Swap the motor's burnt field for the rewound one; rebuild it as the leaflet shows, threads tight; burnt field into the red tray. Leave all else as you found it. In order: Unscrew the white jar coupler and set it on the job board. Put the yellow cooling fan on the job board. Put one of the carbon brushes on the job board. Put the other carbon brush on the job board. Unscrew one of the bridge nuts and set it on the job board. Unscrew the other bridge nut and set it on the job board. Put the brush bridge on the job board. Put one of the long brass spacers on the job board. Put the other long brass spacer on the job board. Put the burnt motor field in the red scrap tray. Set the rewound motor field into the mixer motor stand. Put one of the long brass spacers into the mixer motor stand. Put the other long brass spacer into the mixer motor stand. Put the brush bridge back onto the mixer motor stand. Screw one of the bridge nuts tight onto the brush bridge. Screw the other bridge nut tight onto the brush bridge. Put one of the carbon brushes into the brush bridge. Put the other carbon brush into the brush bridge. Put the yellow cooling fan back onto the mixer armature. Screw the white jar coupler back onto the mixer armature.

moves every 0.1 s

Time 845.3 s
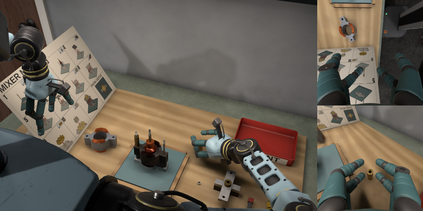C539 R532682425454550573584500554025t519479631i519520631m481521631r481479631e558625314 L422643416501600499460500408112t519564632i519429629m481476631r481524631e347591401

R500498498i500501500
R505494491
R509487484
R512473479499500500500
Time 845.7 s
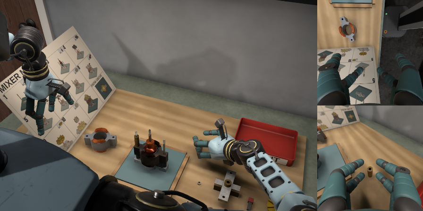C539 R534679422454550573585500553026t519479631i519521631m481521631r481479631e559624311 L422643416501600499460500408112t519564632i519429629m481476631r481524631e347591401

R511459479497500499500
R503449484489501497500
R495446489479503494500
R490452492471506491500
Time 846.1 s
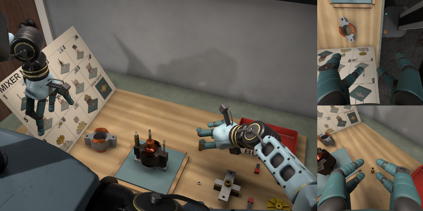C539 R535663417457562566585505552026t519479631i519521631m481521631r481479631e563613306 L422642416501600499460500408112t519564632i519429629m481476631r481524631e347591401

R490461494467509488500
R490468494466511486500
R490470495466512485500e494476544
R488471494466514485500
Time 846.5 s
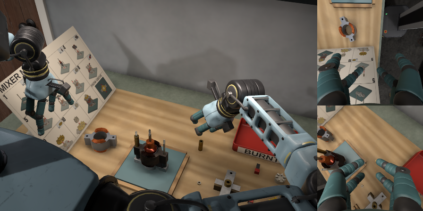C539 R532653415474588540592510539026t519479631i519521631m481521631r481479631e563605315 L422642416501600499460500408112t519564632i519429629m481476631r481524631e347591401

R485471494466518485500
R476473494466527486500
R467475495468538487500
R457481496475550491500
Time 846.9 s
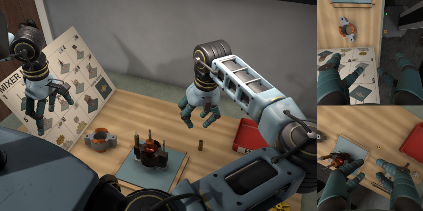C539 R524645412494599509600505503026t519479631i519521631m481521631r481479631e557597334 L422643416501600499460500408112t519564632i519429629m481476631r481524631e347591401

R450488498484559495500
R446495498492565498500e476490532
R446498499497567499500e478491526
R447500499499568500500
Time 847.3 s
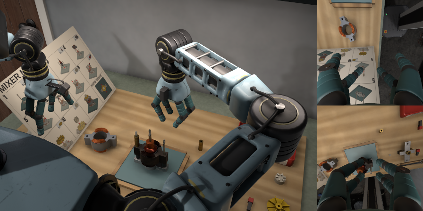C539 R509643412500600500582500442026t519479631i519521631m481521631r481479631e548593346 L422643416501600499460500408112t519564632i519429629m481476631r481524631e347591401

R447501500500569500500
R446501500500569501500
R446501500500568501500
R448501499500566501500
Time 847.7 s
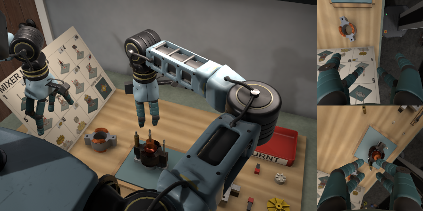C539 R488644413500600500506500400026t519479631i519521631m481521631r481479631e540591354 L422643416501600499460500408112t519564632i519429629m481476631r481524631e347591401

R453500499500561500500
R467500499500543500500
hold
hold
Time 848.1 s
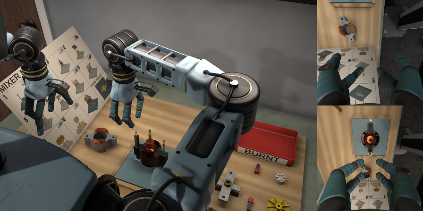C539 R478644413501600500461500408026t519479631i519521631m481521631r481479631e533590360 L422643416501600499460500408112t519564632i519429629m481476631r481524631e347591401

hold
hold
hold
hold
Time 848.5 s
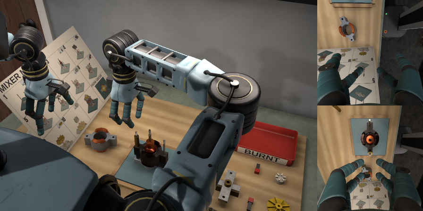C539 R478644413500600500460500408026t519479631i519521631m481521631r481479631e533590360 L422643416501600499460500408112t519564632i519429629m481476631r481524631e347591401

R500513498
R501527498
R501539498
R501542499
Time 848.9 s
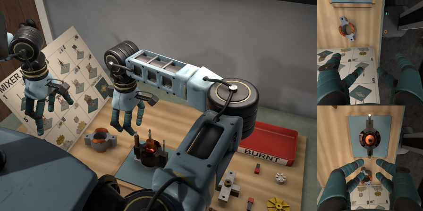C539 R478653413500600500460500408026t519479631i519521631m481521631r481479631e533593360 L422643416501600499460500408112t519564632i519429629m481476631r481524631e347591401

R501536498
R500526498
R500515498
hold
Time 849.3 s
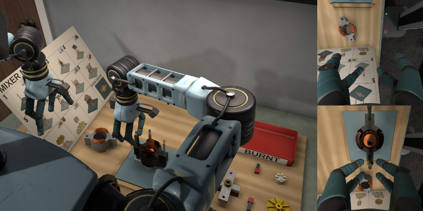C539 R478661413500600500460500408026t519479631i519521631m481521631r481479631e533598360 L422643416501600499460500408112t519564632i519429629m481476631r481524631e347591401

hold
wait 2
Rt500504501i500495500m500495500r500505500
hold
Rt500504500i500495500m500495500r500505500
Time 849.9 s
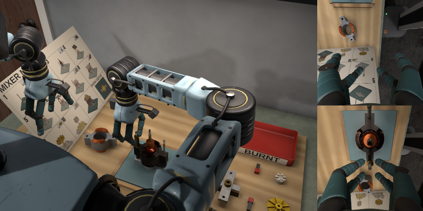C539 R478662413500600500460500408022t519481631i519519631m481519631r481481631e533598360 L422643416501600499460500408112t519564632i519429629m481476631r481524631e347591401

Rt500506500i500495500m500495500r500505500
Rt500506500i500495500m500495500r500505500
Rt500505500i500495500m500495500r500505500
Rt500501500i500499500m500495500r500505500
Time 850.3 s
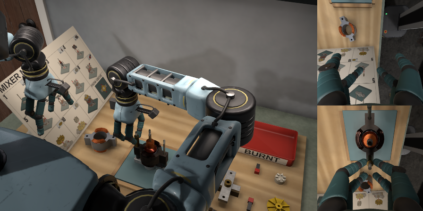C539 R478662413500600500460500408011t519487632i519514632m481513631r481487631e533598360 L422643416501600499460500408112t519564632i519429629m481476631r481524631e347591401

Rm500495500r500505500
Rm500495500r500505500
Rm500495500r500505500
Rt500504499i500495499m500497499r500503499
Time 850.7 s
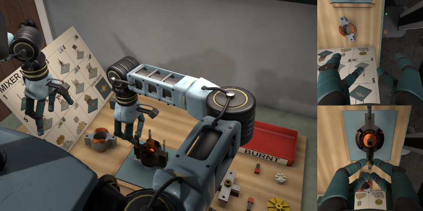C539 R478662413500600500460500408012t519486632i519514632m481507631r481493631e533598360 L422643416501600499460500408112t519564632i519429629m481476631r481524631e347591401

Rt500507497i500490496m500493496r500507496
Rr500506496
Rt500507498r500506497
R501498498t500507498i500490497
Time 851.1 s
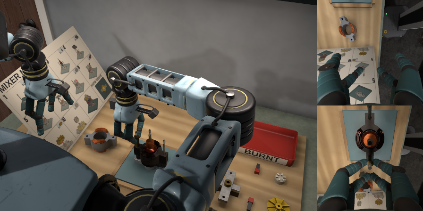C539 R478662413500600500460500408009t519488631i519513631m481506630r481494630e533598360 L422643416501600499460500408112t519564632i519429629m481476631r481524631e347591401

R501496498m500494498
R501490498r500506497
R501481498
R501473498i500490496m500493497r500507497
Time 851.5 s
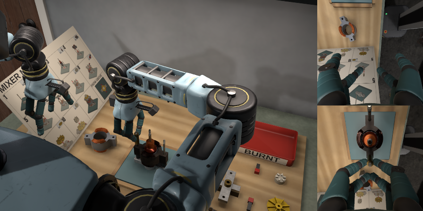C539 R478658413500600500460500408009t518488632i519513632m481506630r481494630e533597360 L422643416501600499460500408112t519564632i519429629m481476631r481524631e347591401

R501469499501501500500
R500467498t500508497i500489496
R500467498i500489495m500492496r500508497
R501467499
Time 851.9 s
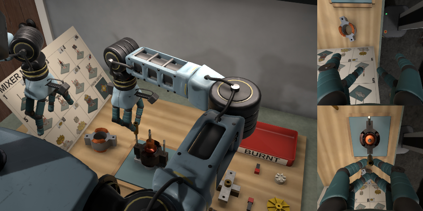C539 R478647413500600501459501409009t518488631i519513632m481506630r481494630e533593360 L422643416501600499460500408112t519564632i519429629m481476631r481524631e347591401

R500467499t500508497i500487495m500491496r500509496
R507470494t500510496i500485494m500489495r500511495e503483495
R518473486i500484493m500488494r500513494e515487487
R534481474t500512495i500482492m500486493r500514493e530492475
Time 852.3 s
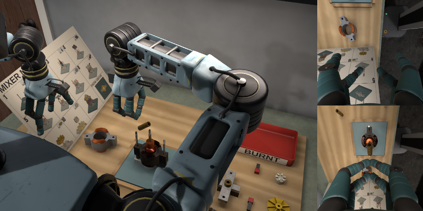C539 R481637411500600501459501409000t518494629i519505629m481506630r481495630e535587358 L422643416501600499460500408112t519564632i519429629m481476631r481524631e347591401

R549490464t500507497m500485493r500515493e542500463
R560499456499500500500e548503451
R565503453t500501502i500500502m500498501r500501501
R563509453
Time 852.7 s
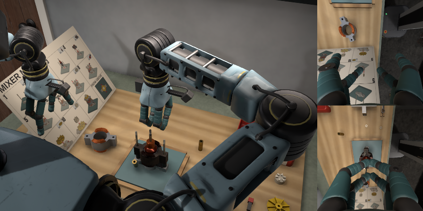C539 R500637397500600501459501409000t518493631i519507630m481506631r481494631e550588343 L422643416501600499460500408112t519564632i519429629m481476631r481524631e347591401

R557518456t500502501m500498500
R545531465t500503499i500496499m500494498r500507498
R528539478t500504498i500494498m500492497r500508497
R513531489
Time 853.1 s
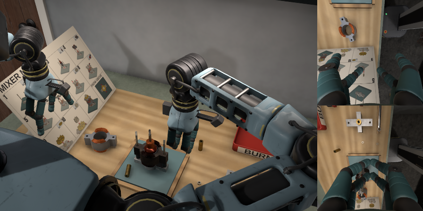C539 R514647386499600500459500409000t518494631i519507631m481506632r481494632e560593325 L422642416501600499460500408112t519564632i519429629m481476631r481524631e347591401

hold
hold
hold
Rm500494497
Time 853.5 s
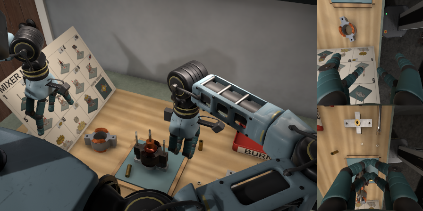C539 R515649386500600500459500409000t518494631i519507631m481506632r481494632e560595324 L422643416501600499460500408112t519564632i519429629m481476631r481524631e347591401

R493500498500506500500t500502499i500496498m500495497r500505497
R479502497500519500500t500496500i500503499m500503499r500497499
R461505496500534500500t500488500i500511500m500511499r500488499
R444508496500549500500t500486500i500513500m500514500r500486500
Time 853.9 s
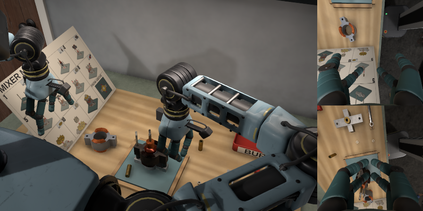C539 R507650385500600500438500422009t518487631i519512631m481511631r481488631e559595328 L422643416501600499460500408112t519564632i519429629m481476631r481524631e347591401

R436513498500557500500m500512500r500488500
R435520502500559500500t500495500i500506500e471502549
R440527507500556501500t500499500
R450533513500550501500m500501500r500500499
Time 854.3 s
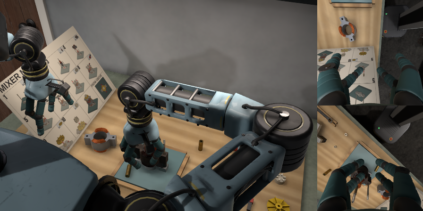C539 R486657387501600500403501476024t518480631i519520631m481521631r481479631e551595343 L422643416501600499460500408112t519564632i519429629m481476631r481524631e347591401

R459536517500542501500r500501500
R467535518501535501500m500499500
R475529514501527501500
R485517508
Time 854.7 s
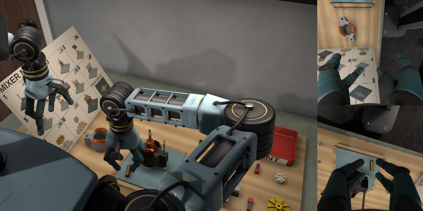C539 R475668393500600499401501515024t518480631i519520631m481520631r481480631e541601354 L422643416501600499460500408112t519564632i519429629m481476631r481524631e347591401

hold
R499502500
hold
hold
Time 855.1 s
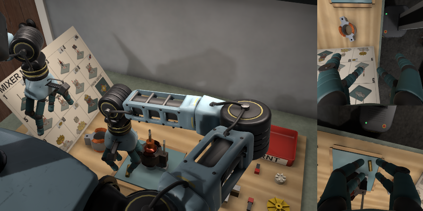C539 R474669393500600500402500518024t518480631i519520631m481520631r481480631e539602356 L422643416501600499460500408112t519564632i519429629m481476631r481524631e347591401

hold
hold
R501511499
R501523499
R501532499
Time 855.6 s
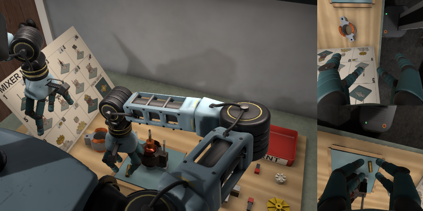C539 R474673394500600500402500518024t518480631i519520631m481520631r481480631e539603356 L422643416501600499460500408112t519564632i519429629m481476631r481524631e347591401

R500533499501501500500
R500529498
R500522498
R501513498
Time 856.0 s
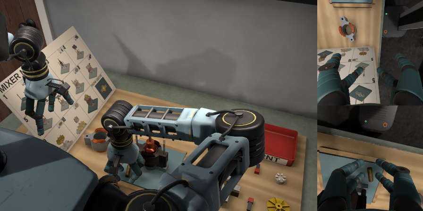C539 R474683394500600500402500519024t518480631i519520631m481520631r481480631e538608356 L422643416501600499460500408112t519564632i519429629m481476631r481524631e347591401

R500506499500500500500
hold
R500500499
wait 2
Rt500505500i500495500m500495500r500505500
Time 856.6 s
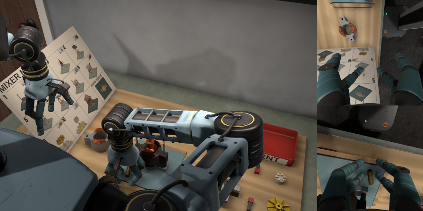C539 R474684394500600500402500519024t518480631i519520631m481520631r481480631e538609356 L422643416501600499460500408112t519564632i519429629m481476631r481524631e347591401

hold
Rt500505500i500495500m500495500r500505500
Rt500505500i500495500m500495500r500505500
Rt500505500i500495500m500495500r500505500
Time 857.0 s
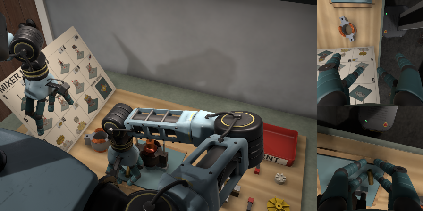C539 R474684393500600500402500519013t518486631i519515631m481514631r481486631e538609356 L422643416501600499460500408112t519564632i519429629m481476631r481524631e347591401

Rt500505500i500495500m500495500r500505500
Rt500505500i500495500m500499500r500501500
Rt500505500i500495500m500500499r500500499
Rt500505500i500495500m500500499r500500499
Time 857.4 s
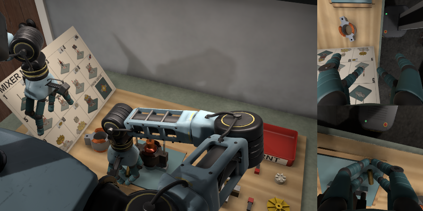C539 R474684393500600500402500519001t518492631i519509631m481514632r481486632e538609356 L422643416501600499460500408112t519564632i519429629m481476631r481524631e347591401

Rt500501500i500499500m500497499r500503499
R500499499t500503498i500495497m500492497r500508497
R500496498t500504497i500493496m500489496r500511496
R500493498
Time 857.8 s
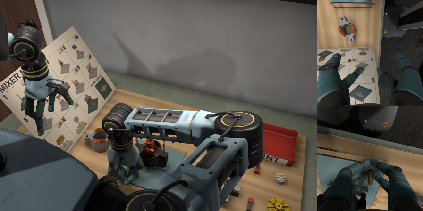C539 R474684393500600500402500519000t518494630i519507630m481513631r481487631e538609356 L422643416501600499460500408112t519564632i519429629m481476631r481524631e347591401

R500489497t500501499i500497498m500494498r500506498
R499486496i500497499
R499485496
R499487496i500497499
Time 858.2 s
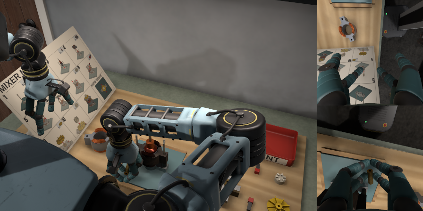C539 R474680393500600500402500519000t518493630i519507630m481513631r481487631e539607356 L422643416501600499460500408112t519564632i519429629m481476631r481524631e347591401

hold
hold
hold
hold
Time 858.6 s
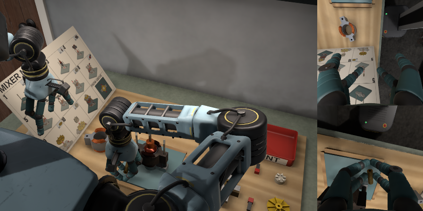C539 R474678392500600500402500519000t518493630i519507630m481513631r481487631e539607356 L422643416501600499460500408112t519564632i519429629m481476631r481524631e347591401

R505488492502489495500
R511476483503477489500e502477500
R524469475503461481500e503468498
R536470470501449474500e505462495
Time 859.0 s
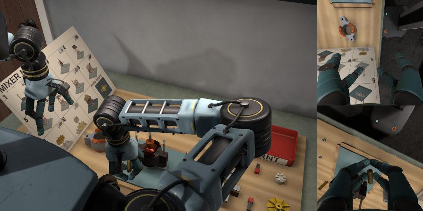C539 R479671387513599505401514490000t518493630i519507630m481513631r481487631e540601355 L422643416501600499460500408112t519564632i519429629m481476631r481524631e347591401

R549477469496440467500
R558486472491437462500
R562494479485437459500
R562500488480440457500
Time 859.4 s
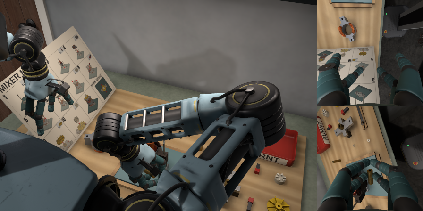C539 R498667379545587518446543428000t518493630i519507630m481513631r481487631e542590353 L422643416501600499460500408112t519564632i519429629m481476631r481524631e347591401

R559506500475444455500e485481509
R556511509472449454500e476485516
R551516516470456455500
R546520518471464459500
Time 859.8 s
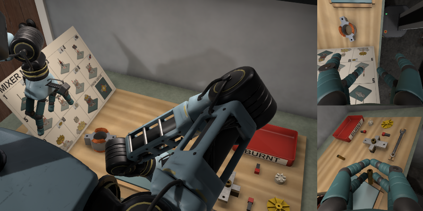C539 R517670382572564527515524404000t518493630i519507630m481513631r481487631e536585356 L422643416501600499460500408112t519564632i519429629m481476631r481524631e347591401

R532524514478476471500
R518526507487486483500
R507524502
R502518499
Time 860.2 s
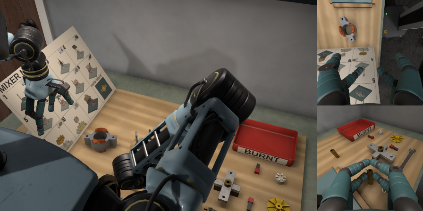C539 R523678385579553531534504406000t518493630i519507630m481513631r481487631e529590362 L422643416501600499460500408112t519564632i519429629m481476631r481524631e347591401

R499510498
R497504497
R495501497
R494501497
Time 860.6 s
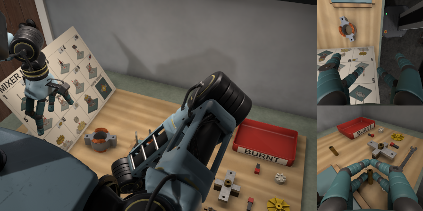C539 R522680385579553531534504406000t518493630i519507630m481513631r481487631e527592363 L422643416501600499460500408112t519564632i519429629m481476631r481524631e347591401

R494501497
R495502497
R497501497
hold
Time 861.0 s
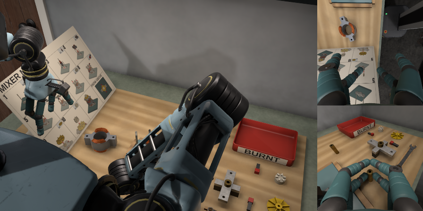C539 R521680384579553531534504406000t518493630i519507630m481513631r481487631e526593364 L422643416501600499460500408112t519564632i519429629m481476631r481524631e347591401

hold
hold
R499500499
R498501498
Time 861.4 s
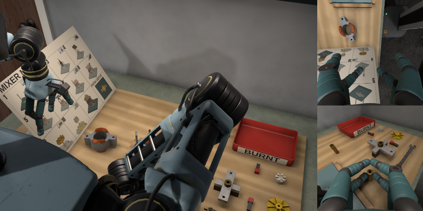C539 R520680384579553531534504406000t518493630i519507630m481513631r481487631e526593364 L422643416501600499460500408112t519564632i519429629m481476631r481524631e347591401

R498501498
R498501498
hold
hold
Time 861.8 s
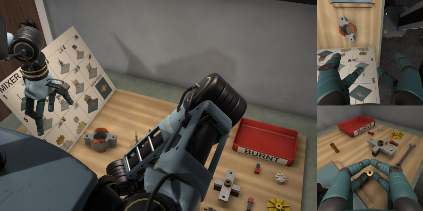C539 R519681384579553531534504406000t518493630i519507630m481513631r481487631e526593364 L422643416501600499460500408112t519564632i519429629m481476631r481524631e347591401

hold
Ri500498499 Lt500495500i500511502m500479500r500521500
Rt500492501i500507501m500503500r500497500 L501499499500499500500t500489500i500517502
Rt500475502i500525502m500520501r500480501 Lt500490499
Rt500465501i500536501m500531500r500469500 L500500499500500500500t500490499i500512500
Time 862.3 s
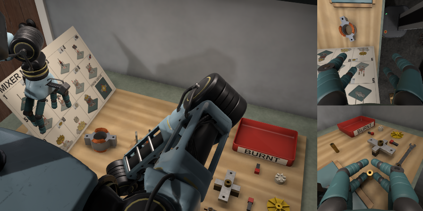C539 R519681384579553531534504406013t518485631i519514631m481517632r481483632e526594364 L422643416501600499461500408096t519555632i519443631m481458632r481542632e347591401

Rt500470500i500531500m500528500r500472500 L500500498t500491499i500511499
R500497498m500518499r500482499 Lt500497501i500506501m500506500r500495500
R498489496i500509499 Lt500486500i500523500m500524497r500476497
R496478495501501501500 Lt500496500i500506501m500504500r500496500
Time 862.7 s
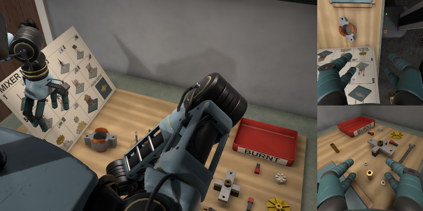C539 R519680384579553531534504406070t518456632i519542632m481543632r481457632e526593364 L422643416501600499460500408080t519548632i519452631m481458631r481542631e347591401

R494468494501502504500 Lt500484498i500522498m500515498r500485498
R492460494502504509500 L502500500500499500500t500504499i500493499m500486500r500514500
R491457496503507518500 L511503505500496500500t500506500m500487500
R491457499503511527500 L523507511501493500500
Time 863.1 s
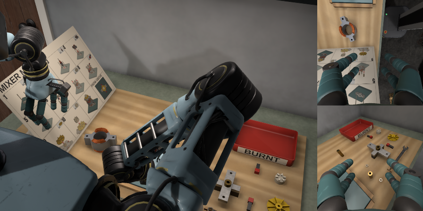C539 R516668382574560529530509405074t518455631i519545631m481545631r481455631e532583359 L423643416501600499462499408064t519542631i519461631m481462631r481538631e348591401

R491458502503515532500 L537512518501489501500
R491459504503517534500 L547516524501485501500t500501500
R489461507502519535500e536488452 L553519528501483500500
R486463510500520534500 L552523528501483500500
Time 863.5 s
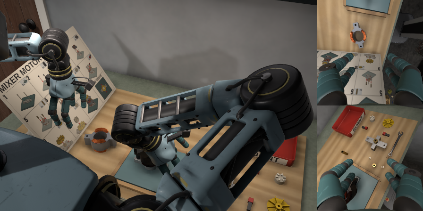C539 R513655383551584519506519402074t518455631i519545631m481545631r481455631e546576342 L437648424500600499476499403074t519545631i519455631m481455631r481545631e362592408

R480467519498521534500 L544531523501485500500
R473472530496521532500 L533538517502489500500
R466480542495520529500 L520540510502493499500
R461488549495518525500 L509536505
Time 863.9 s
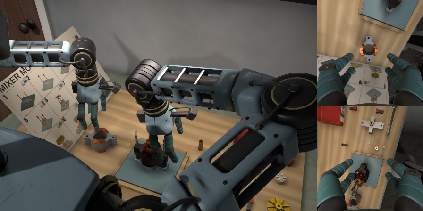C539 R505645391521597507476512404074t518455631i519545631m481545631r481455631e549576338 L450659430499600499490499400074t519545631i519455631m481455631r481545631e376596412

R462494548495515521500 L502524502
R468497540496512516500
R479498525498507510500
hold
